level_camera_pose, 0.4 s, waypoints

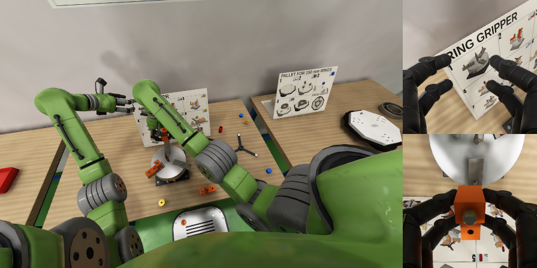R -174 539 354, 0 100 0, -97 0 -26, 22, tips 18 -18 145, 18 19 145, -18 19 145, -18 -19 145. L -346 442 474, 33 65 69, 90 0 -43, 45, tips 18 31 147, 18 -31 147, -18 -31 147, -18 31 147. Base. Camera 742, 0 83 56, 100 0 0
R456635339500600500403500474022t500500500i500500500m500500500r500500500 L414610368533565569590500457045t500500500i500500500m500500500r500500500 B500500500

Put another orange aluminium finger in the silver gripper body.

R454647334500600500402500478007t500523489i500467484m500468484r500532484 L414610368533565569590500457046t500501500
